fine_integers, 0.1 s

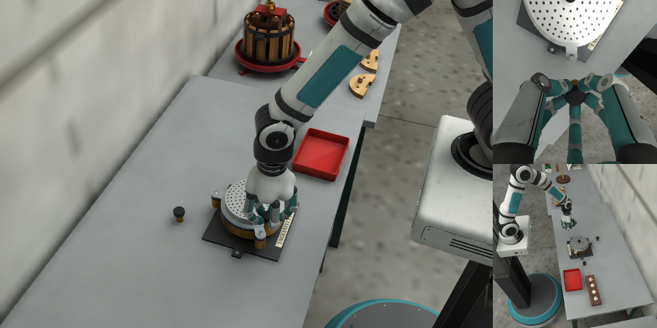R 451 196 174, 0 0 -100, -94 35 0, 24, tips 0 -19 146, 19 -7 146, 13 16 146, -11 16 145, -19 -5 145. Base. Camera 230 870 1010, 27 -67 -69, -92 -39 2
45099,19606,17402,-17898,25799,-5,2393,0,-1949,14558,1912,-683,14556,1278,1598,14629,-1137,1639,14523,-1857,-520,14521,0,0,0

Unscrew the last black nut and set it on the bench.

42377,22443,17125,-12837,28699,14,875,0,-63,13363,-780,101,12760,-504,-805,12533,467,-351,12928,533,285,12926,-4,5,-1
